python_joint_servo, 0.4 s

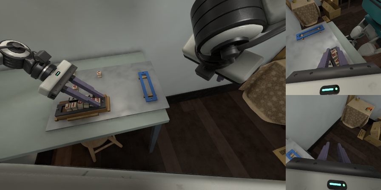R joints 146 18 -126 128 -83 82 135, 419 -200 196, 48 -47 -74, -69 -72 0, 35. L joints -49 119 25 109 -23 50 -95, 389 196 66, -7 -71 -70, -100 8 2, 29. Torso joints 283. Base. Camera 142 4 443, 59 3 -80, 5 -100 0
right.servo_j([2.554, 0.317, -2.207, 2.231, -1.447, 1.426, 2.365])
right.gripper.move(0.035)
left.servo_j([-0.853, 2.085, 0.445, 1.895, -0.402, 0.868, -1.654])
left.gripper.move(0.029)
torso.move(0.283)
base.move(0.000, 0.000, 0.000)

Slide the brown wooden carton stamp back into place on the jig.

right.servo_j([2.552, 0.317, -2.209, 2.229, -1.448, 1.425, 2.362])
left.servo_j([-0.865, 2.088, 0.455, 1.889, -0.398, 0.845, -1.663])
left.gripper.move(0.028)
base.move(0.000, 0.000, -0.022)
